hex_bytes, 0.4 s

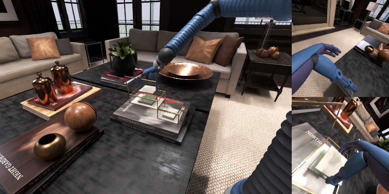R 17 408 853, 0 100 -1, -90 0 44, 95, tips 15 -15 141, 24 94 142, 6 94 142, -9 35 58. L 68 272 87, -35 58 74, 85 -14 51, 116, tips 15 27 139, 23 -111 142, 6 -111 142, -11 -111 137. Camera 1020, 0 48 87, 100 0 0

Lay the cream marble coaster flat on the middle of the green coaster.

86980C9777FC7E47E4509800800800800800800800800800800800800801800801800800800000800800800800800800800800800800800800
